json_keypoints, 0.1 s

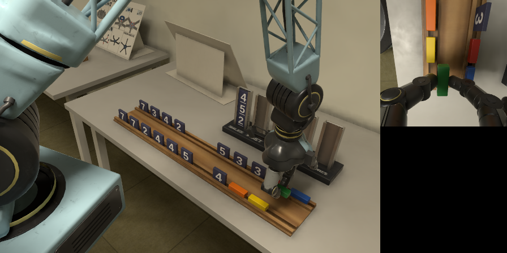R 505 -336 99, 11 -3 -99, 94 -32 12, 14, tips 0 -21 176, 30 114 166, 0 16 177, -30 114 166. Camera -118 -383 678, 74 36 -56, 43 -90 0
{"arm": {"points": [491.2, -332.4, 218.6, 488.8, -331.1, 97.5, 520.7, -341.9, 101.5], "thumb": [0.0, -21.1, 175.8], "index": [30.3, 113.6, 165.7], "middle": [0.0, 16.2, 177.1], "ring": [-30.3, 113.8, 165.8]}}

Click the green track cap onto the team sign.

{"arm": {"points": [525.9, -309.5, 248.5, 529.6, -310.2, 128.2, 548.7, -316.6, 130.5], "thumb": [0.0, -10.1, 171.8], "index": [30.3, 110.6, 167.7], "middle": [0.0, 1.2, 171.1], "ring": [-30.3, 111.8, 166.9]}}
